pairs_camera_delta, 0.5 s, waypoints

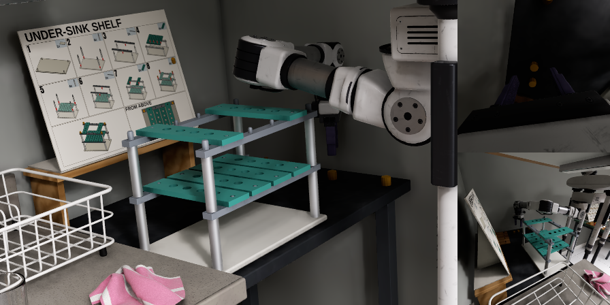R 255 -14 1809, 9 97 25, -20 26 -94, 64. Base. Camera 1406, -9 -96 -25

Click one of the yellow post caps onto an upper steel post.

position x=+2 y=+30 z=+8 rotation rx=-0.1 ry=+0.0 rz=+0.1
